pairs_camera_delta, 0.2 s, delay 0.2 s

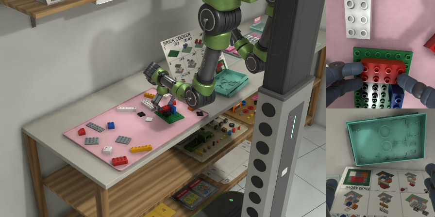R 339 -331 2500, -1 85 53, -61 41 -68, 126, tips 0 -75 146, 12 74 147, -12 74 147. L 8 -6 2313, -1 85 52, 80 -31 51, 44, tips 0 30 129, 12 -30 131, -12 -30 131. Base. Camera 2034, 1 -85 -53

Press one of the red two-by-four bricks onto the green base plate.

R: position x=+0 y=+0 z=+0 rotation rx=+0.0 ry=+0.0 rz=-0.1 index index_x=+0 index_y=+0 index_z=+0 middle middle_x=+0 middle_y=+0 middle_z=+0 | L: position x=+3 y=+2 z=+0 rotation rx=+0.0 ry=+0.0 rz=-0.1 grip=-15 thumb thumb_x=+0 thumb_y=-10 thumb_z=-4 index index_x=+0 index_y=+8 index_z=-2 middle middle_x=+0 middle_y=+7 middle_z=-2 | base forward=+0 left=+0 turn_left=+0.0
